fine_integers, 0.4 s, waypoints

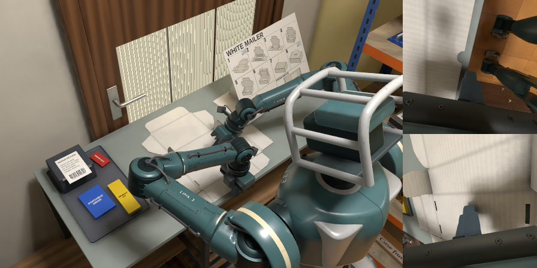R 493 -31 17, 19 52 -83, 11 -85 -51, 0. L 312 20 15, 1 0 -100, -100 0 -1, 0. Base. Camera -204 578 1059, 54 -44 -72, -62 -78 1
49314,-3147,1653,-25785,-724,-2929,0,31151,1956,1462,-22154,22238,-112,0,0,0,0

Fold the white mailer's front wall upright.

49268,-3201,-679,-26042,-697,-2727,42,31670,1982,770,-22211,22323,-84,0,-4,-8,-5
